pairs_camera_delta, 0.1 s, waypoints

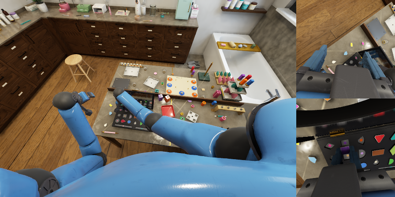R -191 84 898, 0 53 85, 99 12 -7, 22. L -383 9 655, -21 0 98, 81 -56 18, 94. Base. Camera 864, 0 -54 -84

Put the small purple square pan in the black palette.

R: position x=+0 y=+16 z=+25 rotation rx=+0.1 ry=-0.1 rz=-0.2 grip=-3 | L: position x=+0 y=+0 z=+0 | base forward=+0 left=+0 turn_left=+0.0
